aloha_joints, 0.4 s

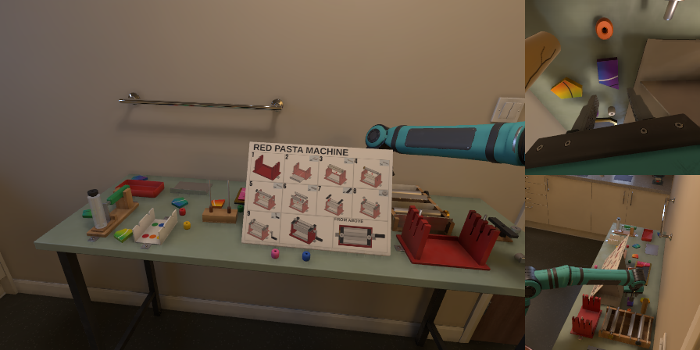R joints -9 17 86 22 71 -79, 833 197 896, 6 36 -93, -99 15 0, 51. Base. Camera 119 751 1343, 87 -28 -41, -29 -96 3
[-0.152, 0.302, 1.507, 0.382, 1.231, -1.381, 0.46, 0.000, 0.000, 0.000]

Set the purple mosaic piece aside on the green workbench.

[-0.152, 0.309, 1.511, 0.396, 1.226, -1.400, 0.46, 0.000, 0.000, 0.000]
